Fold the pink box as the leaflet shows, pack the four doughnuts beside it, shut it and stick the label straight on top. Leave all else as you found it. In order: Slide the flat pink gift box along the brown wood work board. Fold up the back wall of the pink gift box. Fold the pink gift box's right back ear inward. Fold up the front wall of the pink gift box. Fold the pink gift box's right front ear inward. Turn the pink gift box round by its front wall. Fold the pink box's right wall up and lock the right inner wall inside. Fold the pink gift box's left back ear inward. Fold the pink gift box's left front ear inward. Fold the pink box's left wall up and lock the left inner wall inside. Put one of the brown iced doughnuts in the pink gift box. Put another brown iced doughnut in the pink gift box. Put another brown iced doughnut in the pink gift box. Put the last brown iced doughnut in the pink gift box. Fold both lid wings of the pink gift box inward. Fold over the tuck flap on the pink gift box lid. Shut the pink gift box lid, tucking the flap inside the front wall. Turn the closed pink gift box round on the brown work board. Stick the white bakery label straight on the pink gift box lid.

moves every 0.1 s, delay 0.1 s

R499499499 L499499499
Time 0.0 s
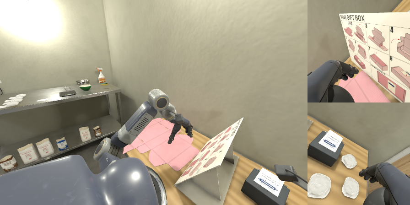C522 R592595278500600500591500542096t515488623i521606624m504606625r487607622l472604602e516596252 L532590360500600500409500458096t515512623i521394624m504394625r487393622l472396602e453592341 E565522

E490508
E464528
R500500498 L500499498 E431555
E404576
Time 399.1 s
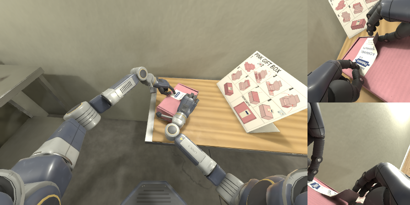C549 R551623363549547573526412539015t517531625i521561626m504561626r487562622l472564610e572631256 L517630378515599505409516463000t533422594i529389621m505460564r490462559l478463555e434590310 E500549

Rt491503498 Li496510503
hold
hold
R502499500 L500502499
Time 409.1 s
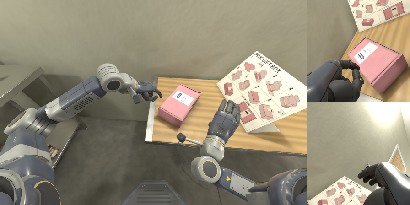C549 R569597320550547573527412539090t515494625i521599626m504599626r487599622l472598606e606613239 L492604341508599506426510434000t533422594i529390622m505460564r490462559l478463555e401584297 E500549

R502494490 L456510488498481502500e475506470
R502494490e507492507 L457509488498481502500e478506470
R502494489e512487517 L457509489497481502500e481506470
R502494490e513484525 L456509489497481502500e483506469
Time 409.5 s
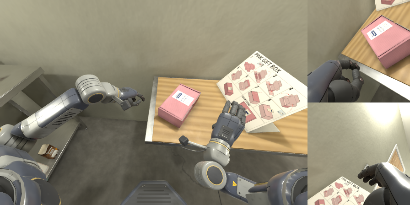C549 R569595316550547573526412539090t515494625i521599626m504599626r487599622l472599605e609610240 L473608336505600504447506415000t533422594i529390622m505460564r490462559l478463555e391587284 E500549

R502494490e512482530 L456510489498482503500e485506468
R501494491e508484526 L461508490498482503500e489504472
R501495494e503492515 L470506492498481502500e494502483
R501497496e500498505 L481504494498485502500
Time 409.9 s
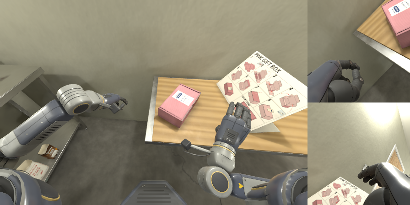C549 R570592312550547573526412539090t515494625i521599626m504599626r487599622l472599605e614602251 L455612332501600501473502404000t533422594i529390622m505460564r490462559l478463555e384590270 E500549

L491502497499493501500
hold
hold
L501499499
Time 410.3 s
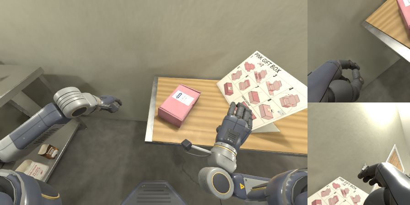C549 R570592312550547573526412539090t515494625i521599626m504599626r487599622l472599605e614601252 L451613331500600500483501401000t533422594i529390622m505460564r490462559l478463555e383590267 E500549

hold
hold
Lt500506507i499500500m500500504
Lt498521520i497501501m500501520r500504509l500500502
Lt491556532i494503502m499477551r499495540l501502525
